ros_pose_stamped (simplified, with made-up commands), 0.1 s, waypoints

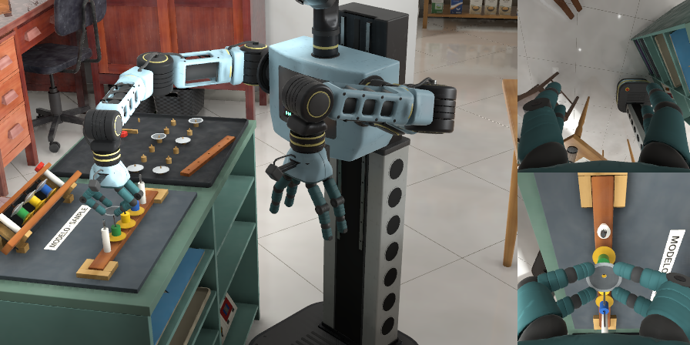R 591 -148 92, 0 0 -100, 58 -81 0, 20, tips 19 -18 109, 19 18 109, -19 18 109, -19 -18 109. L 519 403 276, 0 0 -100, 0 -100 0, 112, tips 19 66 131, 19 -66 131, -19 -66 131, -19 66 131. Base. Camera 1387 1266 947, -59 -68 -43, -74 67 -2
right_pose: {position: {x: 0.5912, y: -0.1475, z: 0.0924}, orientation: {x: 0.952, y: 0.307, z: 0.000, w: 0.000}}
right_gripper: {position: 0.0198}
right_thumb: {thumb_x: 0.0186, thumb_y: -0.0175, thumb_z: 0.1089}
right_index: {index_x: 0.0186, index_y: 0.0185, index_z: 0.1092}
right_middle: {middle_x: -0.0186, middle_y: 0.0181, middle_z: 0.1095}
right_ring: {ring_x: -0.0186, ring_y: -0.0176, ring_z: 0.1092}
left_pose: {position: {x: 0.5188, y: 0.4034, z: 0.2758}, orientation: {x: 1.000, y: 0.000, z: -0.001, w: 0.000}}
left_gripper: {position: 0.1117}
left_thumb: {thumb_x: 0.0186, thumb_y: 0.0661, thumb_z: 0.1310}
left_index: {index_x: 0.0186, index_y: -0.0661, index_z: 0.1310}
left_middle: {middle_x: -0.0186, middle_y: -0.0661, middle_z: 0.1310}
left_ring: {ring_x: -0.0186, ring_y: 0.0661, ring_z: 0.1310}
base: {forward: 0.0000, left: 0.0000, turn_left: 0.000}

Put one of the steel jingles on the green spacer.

right_pose: {position: {x: 0.5913, y: -0.1476, z: 0.0924}, orientation: {x: 0.952, y: 0.306, z: -0.001, w: 0.000}}
right_gripper: {position: 0.0049}
right_thumb: {thumb_x: 0.0186, thumb_y: -0.0154, thumb_z: 0.1077}
right_index: {index_x: 0.0186, index_y: 0.0161, index_z: 0.1073}
right_middle: {middle_x: -0.0186, middle_y: 0.0143, middle_z: 0.1077}
right_ring: {ring_x: -0.0186, ring_y: -0.0153, ring_z: 0.1073}
left_pose: {position: {x: 0.5188, y: 0.4028, z: 0.2760}, orientation: {x: 1.000, y: 0.000, z: -0.001, w: 0.000}}
base: {forward: -0.0002, left: -0.0003, turn_left: 0.000}
